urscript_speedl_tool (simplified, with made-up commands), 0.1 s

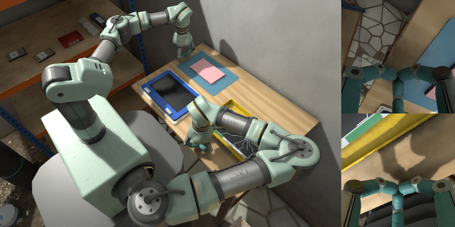R 52 813 416, 0 100 0, -37 0 -93, 4, tips 0 -10 132, 9 5 132, -9 5 132. L 4 808 932, -1 100 0, 99 1 15, 4, tips 0 10 132, 9 -5 131, -9 -5 132. Base. Camera 1644, -6 82 58, 100 8 0

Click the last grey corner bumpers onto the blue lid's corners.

right: speedl(in_tool([-0.090, -0.056, -0.075, 0.00, 0.00, 0.00]), a=5)
right: rq_move(255)
right: set_thumb([0.000, 0.000, 0.000])
right: set_index([0.000, 0.000, 0.000])
right: set_middle([0.000, 0.000, 0.000])
left: speedl(in_tool([-0.140, -0.183, -0.025, 0.00, 0.00, 0.00]), a=5)
left: rq_move(255)
left: set_thumb([0.000, 0.000, 0.000])
left: set_index([0.000, 0.000, 0.000])
left: set_middle([0.000, 0.000, 0.000])
set_base([0.000, 0.000, 0.00])
